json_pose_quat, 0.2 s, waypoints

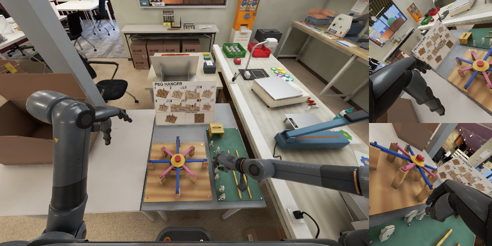R 426 -174 81, 13 12 -98, 70 69 17, 3, tips 17 39 122, 25 59 124, 6 58 123, -13 41 66. L 459 253 342, -1 1 -100, -94 34 1, 96, tips 17 13 122, 29 -106 123, 6 -107 125, -18 -107 121. Base. Head 0 49. Camera 128 0 756, 66 0 -75, 0 -100 0
{"right": {"position": [0.426, -0.174, 0.081], "rotation": [0.035, 0.383, 0.920, 0.080], "gripper": 0.003, "thumb": [0.017, 0.039, 0.122], "index": [0.025, 0.059, 0.124], "middle": [0.006, 0.058, 0.123], "ring": [-0.013, 0.041, 0.066]}, "left": {"position": [0.459, 0.253, 0.342], "rotation": [0.003, 0.576, -0.817, -0.006], "gripper": 0.096, "thumb": [0.017, 0.013, 0.122], "index": [0.029, -0.106, 0.123], "middle": [0.006, -0.107, 0.125], "ring": [-0.018, -0.107, 0.121]}, "base": [0.000, 0.000, 0.000], "head": [-0.001, 0.848]}

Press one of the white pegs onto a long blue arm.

{"right": {"position": [0.426, -0.173, 0.081], "gripper": 0.014, "thumb": [0.017, 0.032, 0.123], "index": [0.025, 0.062, 0.124], "middle": [0.006, 0.062, 0.124], "ring": [-0.013, 0.040, 0.066]}}
